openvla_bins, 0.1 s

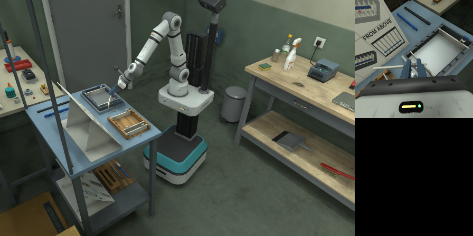R -421 -162 1722, -75 58 32, -8 -55 83, 15. Base. Camera 1071, 7 -79 -60

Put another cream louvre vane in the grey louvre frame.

125 122 136 125 153 147 0 128 128 128
